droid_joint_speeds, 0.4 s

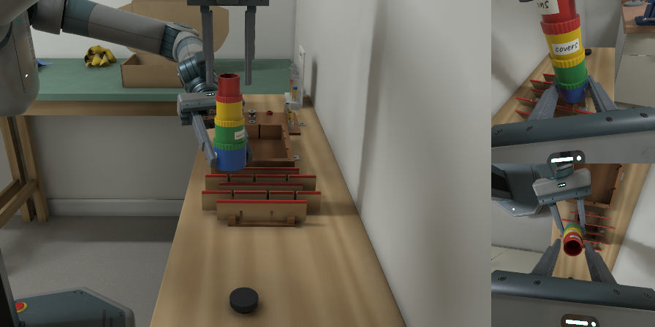R joints 124 58 -107 115 -69 94 160, 505 -332 240, 0 0 -100, 97 -25 0, 53. L joints 74 5 -91 100 -130 26 25, 505 -333 92, 8 -91 -41, -100 -9 0, 58. Torso joints 680. Base. Camera 338 -1086 427, 23 88 -41, 97 -25 0

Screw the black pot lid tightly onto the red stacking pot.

[-0.06, 0.36, 0.09, -0.02, -0.16, 0.19, -1.28, 0.56, 0.00, 0.00, 0.00, 0.00, 0.00, 0.00, 0.00, 0.59, 0.000, 0.000, 0.000, 0.000]
